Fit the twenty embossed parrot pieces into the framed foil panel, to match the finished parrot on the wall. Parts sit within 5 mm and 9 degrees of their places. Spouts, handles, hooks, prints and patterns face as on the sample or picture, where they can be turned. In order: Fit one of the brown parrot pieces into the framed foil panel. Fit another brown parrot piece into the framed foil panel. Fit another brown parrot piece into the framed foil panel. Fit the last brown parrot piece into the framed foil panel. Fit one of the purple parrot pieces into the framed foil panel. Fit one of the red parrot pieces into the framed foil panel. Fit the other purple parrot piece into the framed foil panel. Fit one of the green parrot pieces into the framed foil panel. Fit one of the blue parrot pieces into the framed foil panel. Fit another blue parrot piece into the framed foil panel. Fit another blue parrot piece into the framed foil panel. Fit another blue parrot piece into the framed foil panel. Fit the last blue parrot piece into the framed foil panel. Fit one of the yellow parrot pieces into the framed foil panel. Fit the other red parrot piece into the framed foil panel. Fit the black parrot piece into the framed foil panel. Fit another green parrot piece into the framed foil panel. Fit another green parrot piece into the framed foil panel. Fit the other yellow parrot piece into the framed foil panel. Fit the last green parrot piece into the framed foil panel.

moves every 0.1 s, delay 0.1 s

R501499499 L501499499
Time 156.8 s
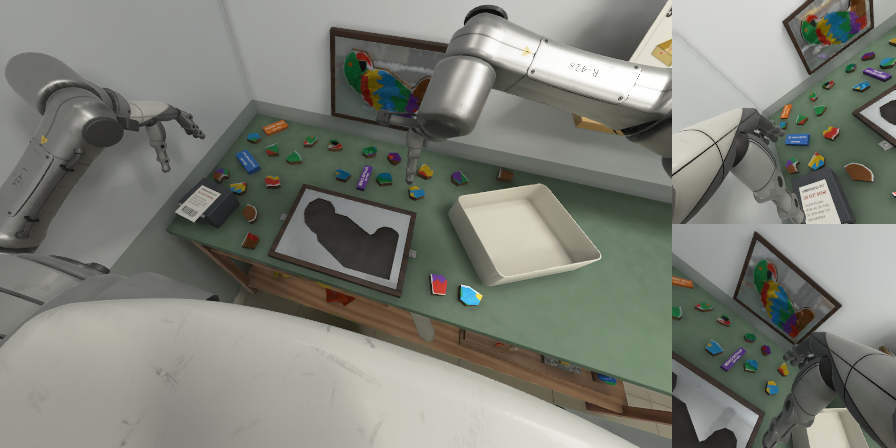C559 R543599352500600500528500596104t509490633i525612635m507613635r489613631e619547300 L408603362500600500472500404104t509510633i525388635m507387635r489387631e362592270 E517559

Li499500500m500502500
Li497500500m499521498r499511501
Li494500500m498547484r499545493
Li493500500m500558458r500563468
Lm501542454r501554444
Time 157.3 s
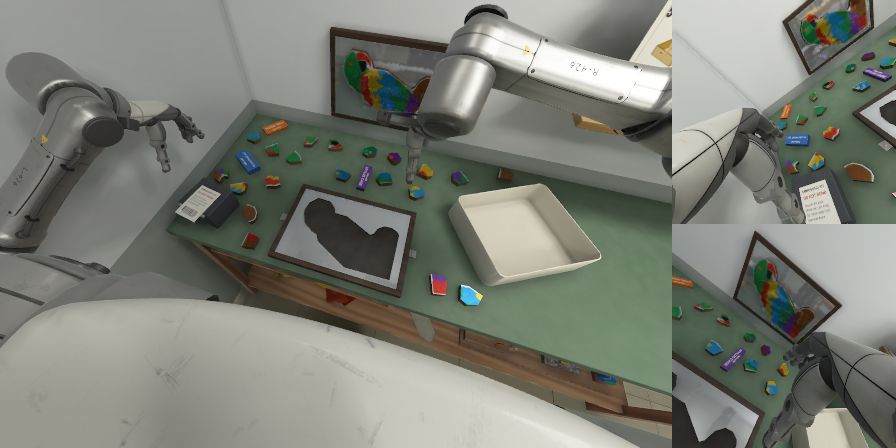C559 R543599352500600500528500596104t509490633i525612635m507613635r489613631e619547300 L408603362500600500472500404083t509510633i519388634m505435618r487432623e362592270 E517559

Li497500500m502518467r502525450
hold
Lm500501493
Lm500500495r500500497
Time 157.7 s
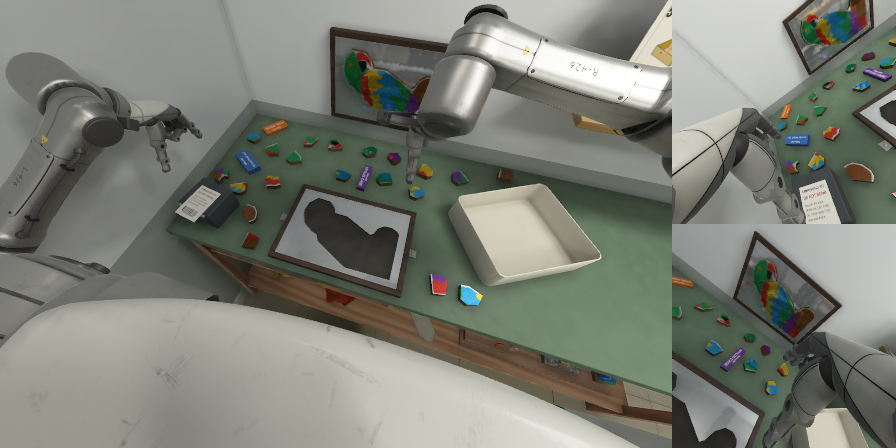C559 R543599352500600500528500596104t509490633i525612635m507613635r489613631e619547300 L408603362500600500472500404073t509510633i516388634m507453585r489457573e362592270 E517559

E510496
E535487
E569475
E597465
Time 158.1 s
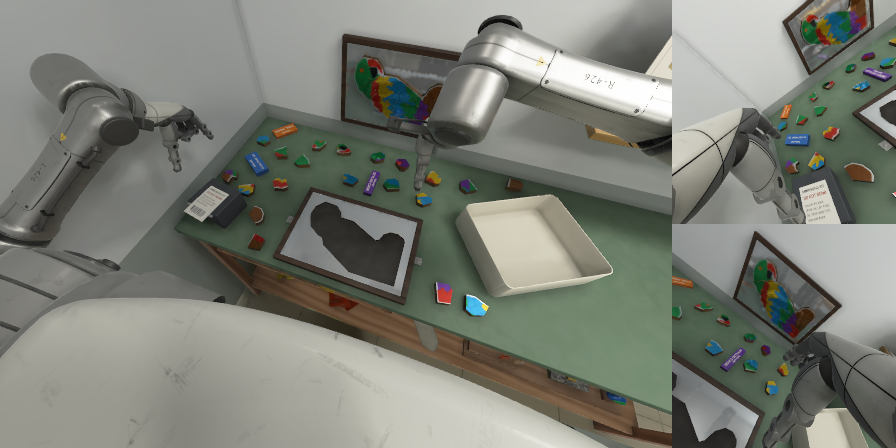C557 R556600346500600500539500592104t509490633i525612635m507613635r489613631e626548285 L424604371500600500461500408074t509510633i516388634m507453581r489457571e367593285 E523557

E608461
R500499498 E598464
E569475
hold
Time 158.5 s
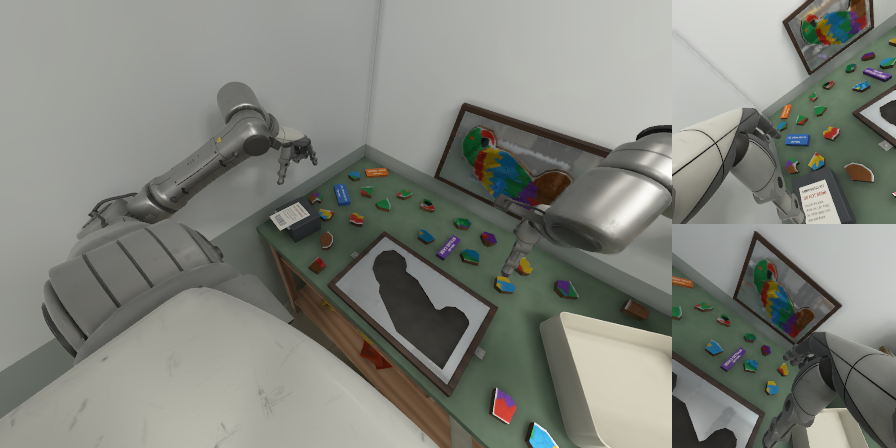C549 R595603315500600500571500571104t509490633i525612635m507613635r489613631e637551233 L481607388500600500430500429074t509510633i516388634m507453581r489457571e396596329 E545549

hold
hold
hold
hold
hold
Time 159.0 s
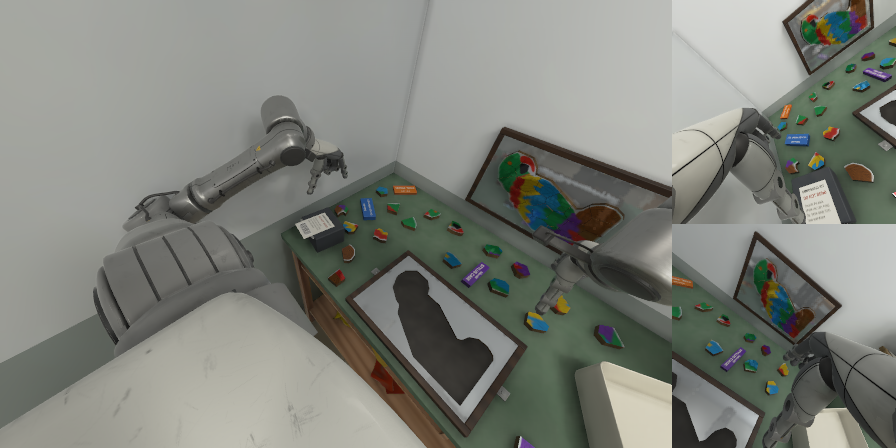C547 R602603306500600500576500564104t509490633i525612635m507613635r489613631e637551220 L495607389500600500424500435074t509510633i516388634m507453581r489457571e406597337 E550547

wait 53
L495507497501497500500t501496501i500506501
L489516496501493500500t501493501i500509501
L480525494500487500500t502490501i500511501
L472530492500482500500t502490500i500510500
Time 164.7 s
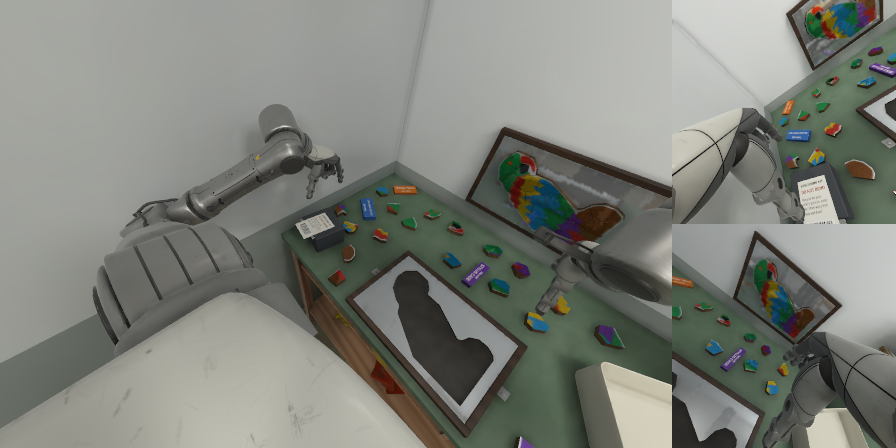C547 R602603306500600500576500564104t509490633i525612635m507613635r489613631e637551220 L491613388500600500431500428062t510503634i516397635m507453581r489457571e403601331 E550547

L466534491500478500500t502491500i500510500
L465536491500477500500t502491500i500511500
L471537492500481500500t502490500i500511500
L480536494500487501500t502490500i500505500
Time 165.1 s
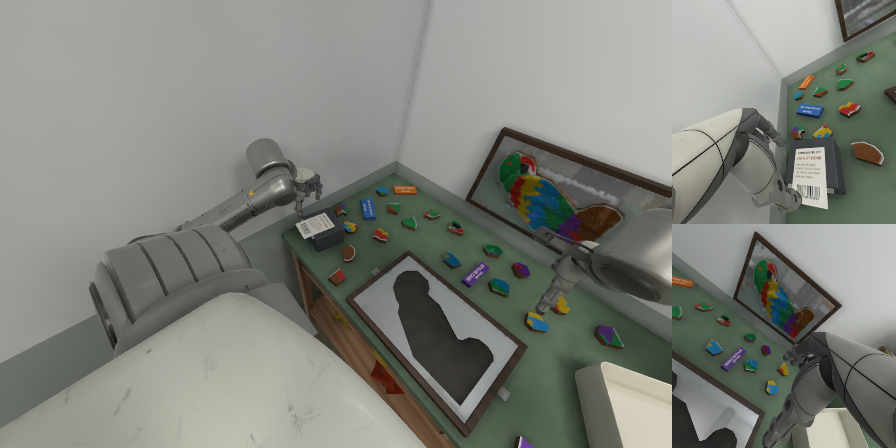C547 R602603306500600500576500564104t509490633i525612635m507613635r489613631e637551220 L479627385501600500453500412046t511493634i516409635m507453581r489457571e400609318 E550547

L490532497501493501500t502491500i500505500
L496526498t500498500i500506500m500500499
L499517498500499500500t500486498i501519497m500500497r500499498
L500508498t500501500i500501500m501500500r501500500
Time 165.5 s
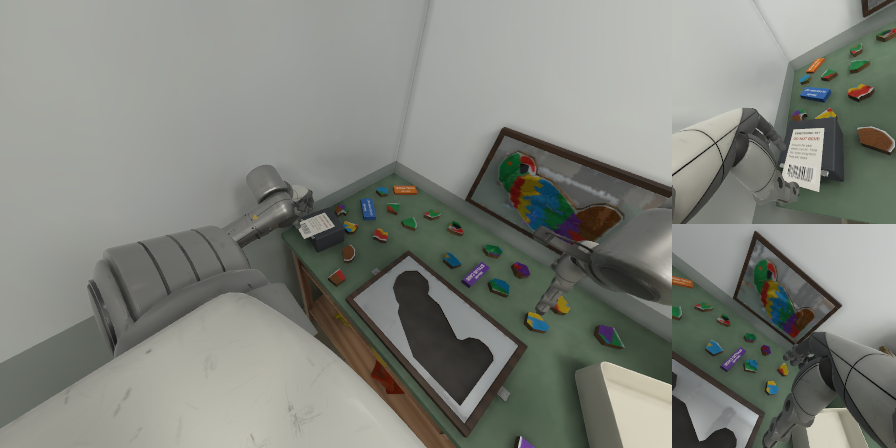C547 R602603306500600500576500564104t509490633i525612635m507613635r489613631e637551220 L475640384500600500461500408029t513482634i517421635m507453579r489457571e400617306 E550547

L500502499i500497500m500500501
Lt499505500i499491501r500500501
Lt500501500
Lt500499500
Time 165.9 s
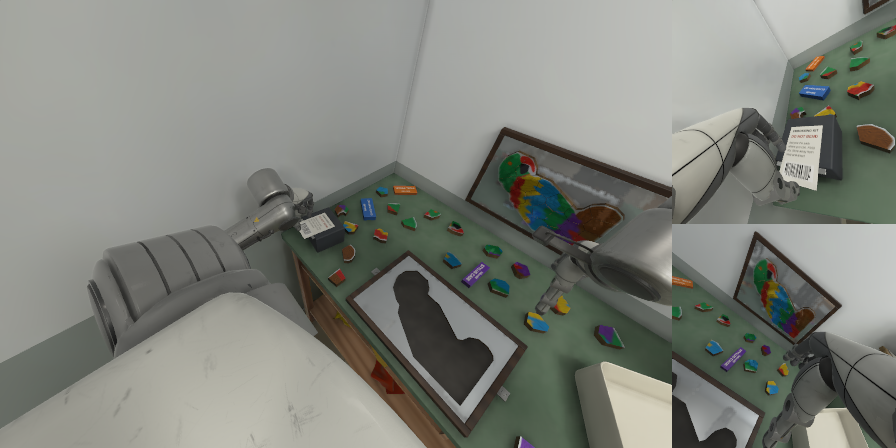C547 R602603306500600500576500564104t509490633i525612635m507613635r489613631e637551221 L475641384500600500461500408032t513483634i516416635m507453580r489456571e401617306 E550547

hold
hold
L500498498
hold
L499498498
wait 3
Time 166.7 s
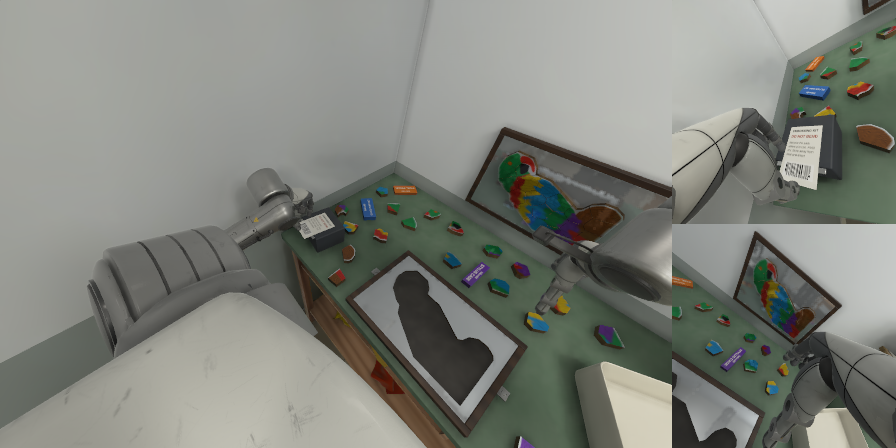C547 R602603306500600500576500564104t509490633i525612635m507613635r489613631e637551221 L475641384500600500461500408032t513483634i516416635m507453580r489456571e401617306 E550547

B499497499
B498490495
B495479489
B492468482
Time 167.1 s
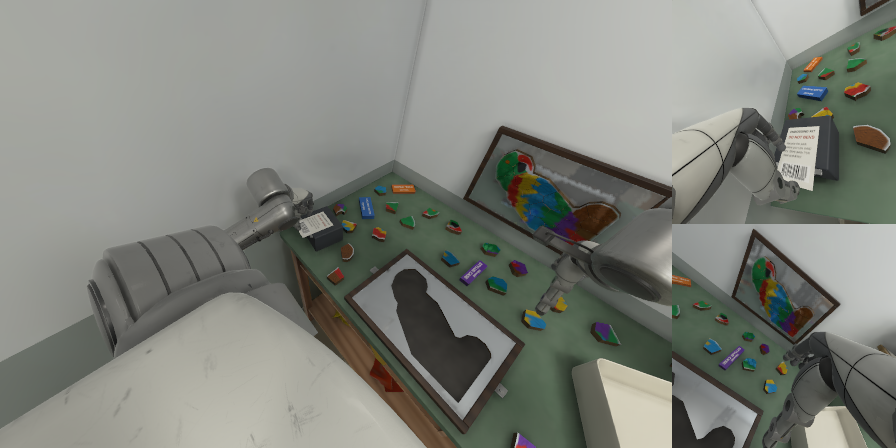C548 R602603305500600499576500564104t509490633i525612635m507613635r489613631e637551220 L475641383501600500461500408032t513483634i516416635m507453580r489456571e401617305 E550547

B489457477
B487449473
B485442469
B484438466
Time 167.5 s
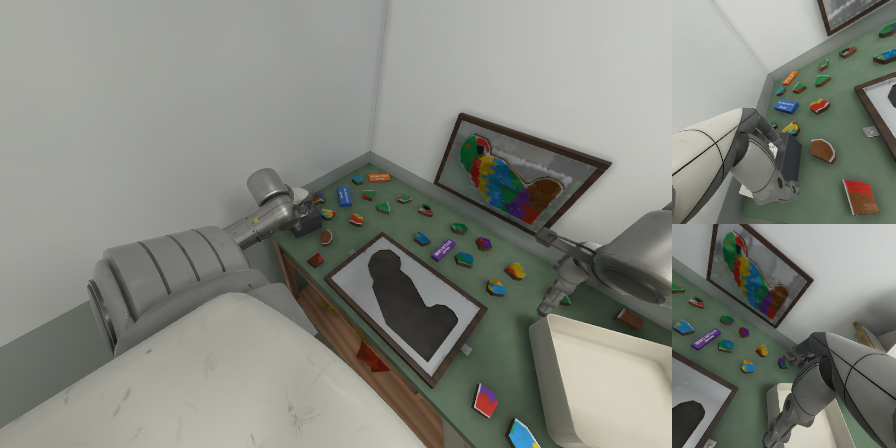C547 R602603305500600500577500564104t509490633i525612635m507613635r489613631e636551224 L475640383500600500461500408032t513483634i516416635m507453580r489456571e398617307 E550547

B483435465
B483434465
B483436465
B484439466
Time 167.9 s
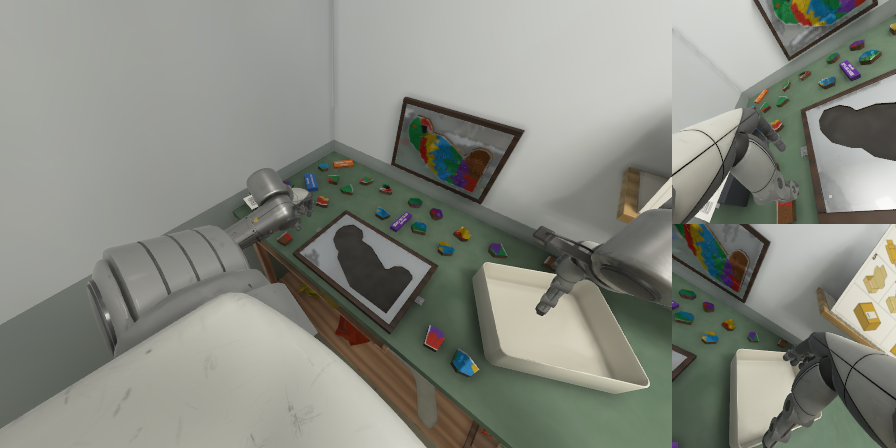C547 R602603306500600500576500564104t509490633i525612635m507613635r489613631e635551225 L475640384500600500461500408032t513483634i516416635m507453580r489456571e397617308 E550547

B486445470
B488452474
L499500501500500500500 B490460478
B493470484
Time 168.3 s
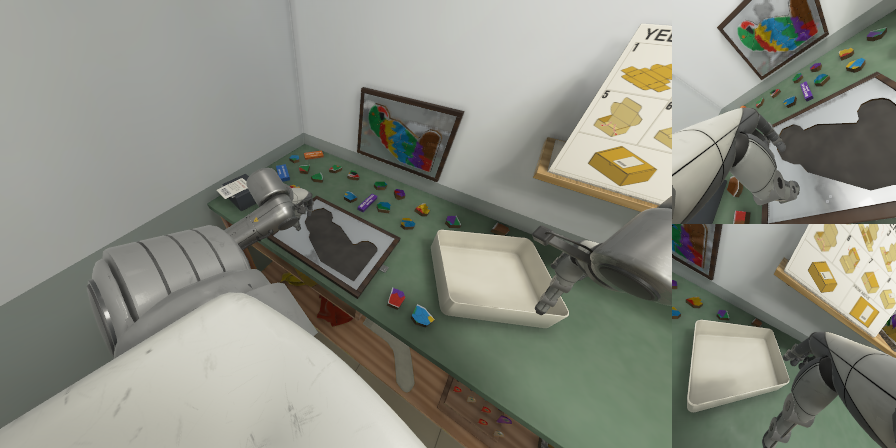C547 R602603306500600500576500564104t509490633i525612635m507613635r489613631e635552225 L474640384500600500461500408032t513483634i516416635m507453580r489456571e398617308 E550547

B496482490
hold
hold
hold
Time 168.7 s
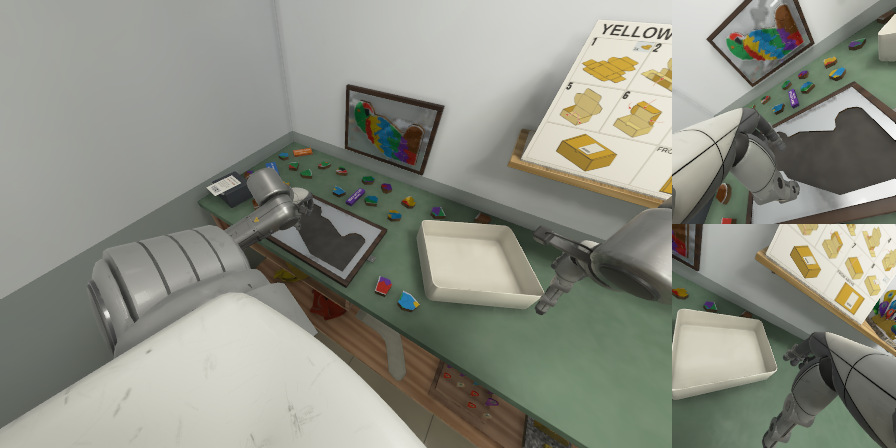C547 R602603306500600500576500564104t509490633i525612635m507613635r489613631e636552221 L475640384500600500461500408032t513483634i516416635m507453580r489456571e400617307 E550547

L499500499
hold
hold
hold
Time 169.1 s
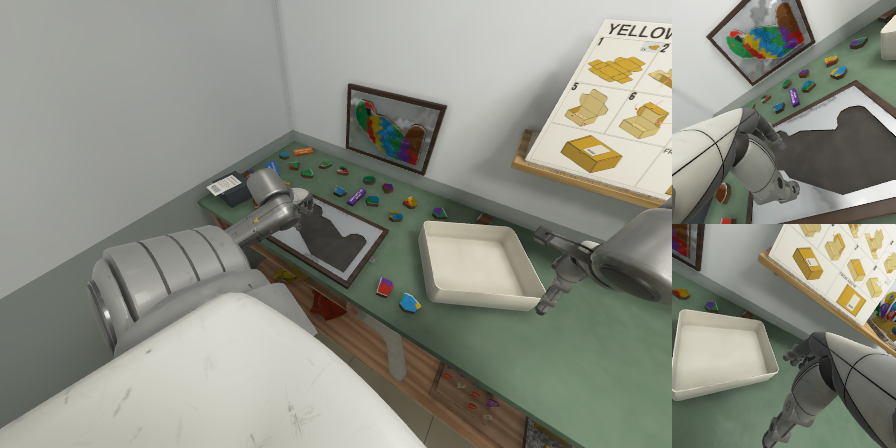C547 R602603306500600500576500564104t509490633i525612635m507613635r489613631e637551221 L475640384500600500461500408032t513483634i516416635m507453580r489456571e401617306 E550547

hold
hold
hold
L499499499
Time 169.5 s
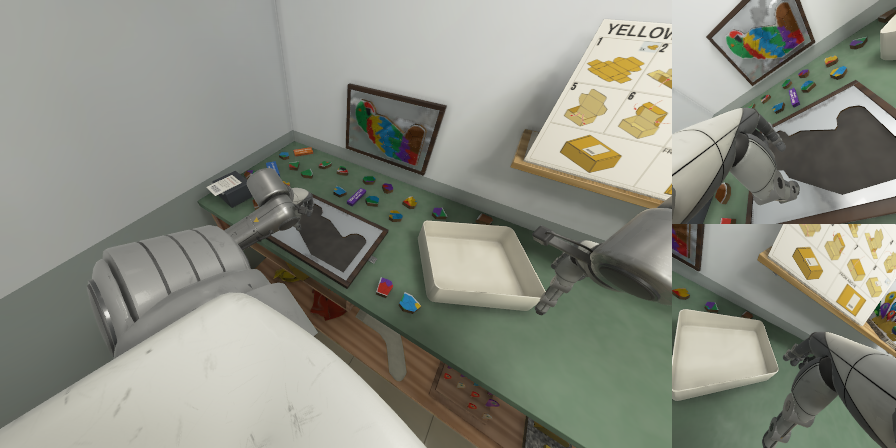C547 R602603306500600500576500564104t509490633i525612635m507613635r489613631e637551220 L475641384500600500461500408032t513483634i516416635m507453580r489456571e401617306 E550547

L496501500500497500500
L490505503500493500500
L480508508500486500500
L470510513500479500500
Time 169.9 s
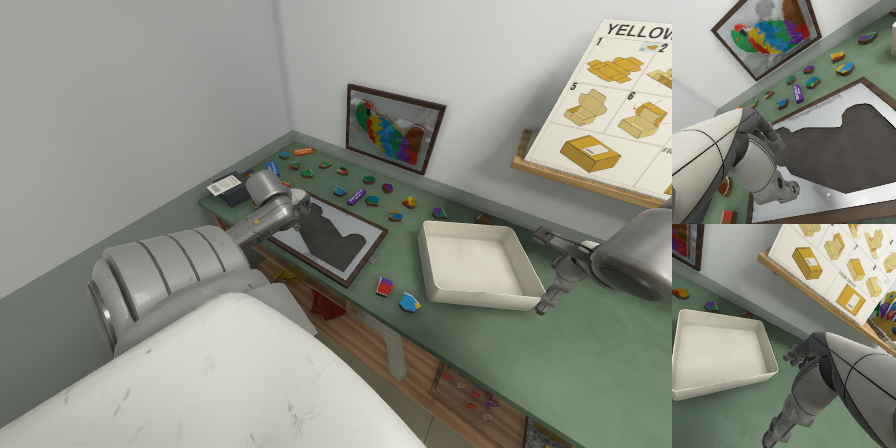C547 R602603306500600500576500564104t509490633i525612635m507613635r489613631e637551221 L472642385500600500468500405032t513483634i516416635m507453580r489456571e401618305 E550547

L458512518500470500500
L450513522501464501500
L444514525501460501500
L441514526500458501500
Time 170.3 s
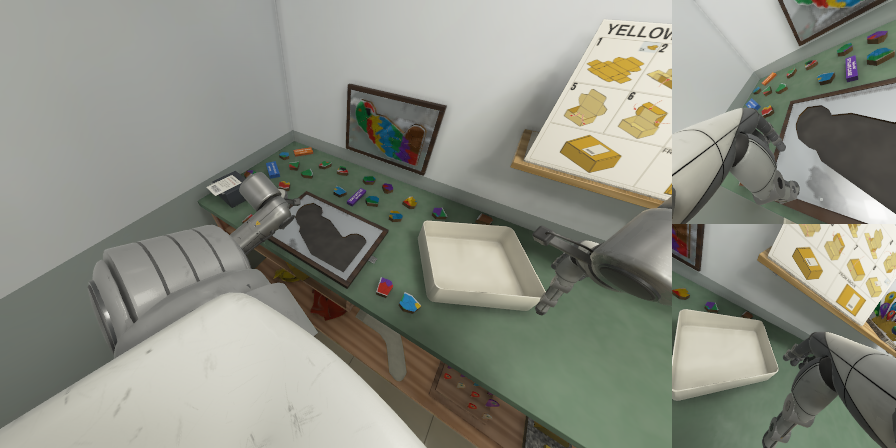C547 R602603306500600500576500564104t509490633i525612635m507613635r489613631e637551221 L454648394501600500512500401032t513483634i516416635m507453580r489456571e405624300 E550547

L440515527500457501500e522510515
L442515526500458501500e521507521
L449514522501463502500e520505522
L458513518501470502500e517503521
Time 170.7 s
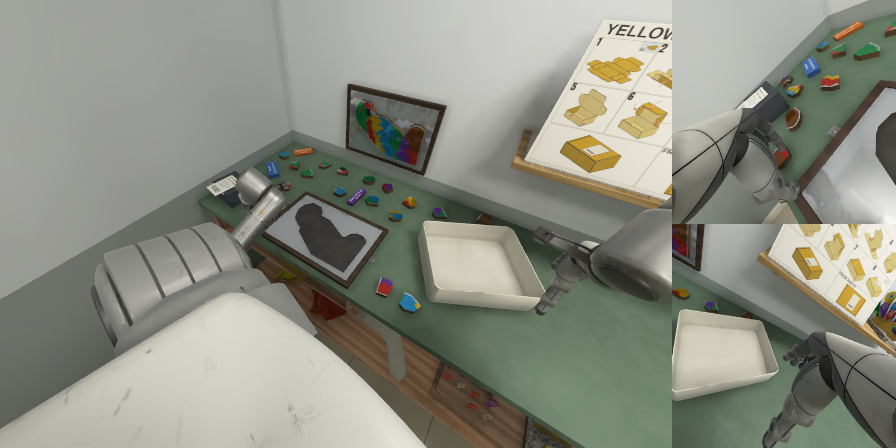C547 R602603306500600500576500564104t509490633i525612635m507613635r489613631e637551220 L427656406501600499570499429032t513483634i516416635m507453580r489456571e416629307 E550547

L469511513501478502500
L479509508500485501500
L490505504501492501500
L496502501501497501500
